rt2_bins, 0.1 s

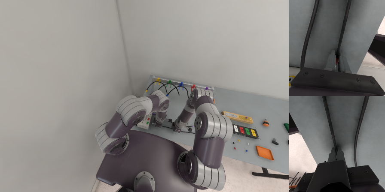R 335 -167 799, 0 0 -100, 100 1 0, 7. L 332 -11 796, 0 0 -100, -100 -3 0, 13. Base. Camera 12 20 1690, 55 17 -82, 30 -96 0

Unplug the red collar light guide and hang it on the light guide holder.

0 128 128 128 128 128 128 255 128 128 128 128 128 128 254 128 128 128
